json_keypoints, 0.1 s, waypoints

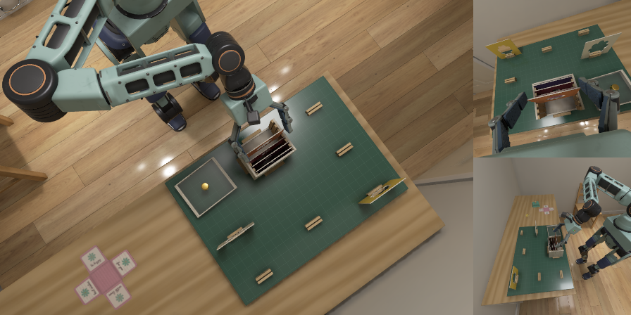R 531 -33 180, 60 -9 -79, -15 -99 0, 119. Base. Camera 597 -192 1070, -10 9 -99, 69 73 0
{"arm": {"points": [459.2, -22.4, 275.8, 541.5, 36.3, 180.7, 521.2, -101.6, 180.2]}, "base": [0.0, 0.0, 0.000]}

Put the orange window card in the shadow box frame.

{"arm": {"points": [459.4, -21.0, 259.6, 541.5, 35.6, 163.8, 520.5, -100.3, 164.2]}, "base": [-0.1, -0.2, 0.000]}
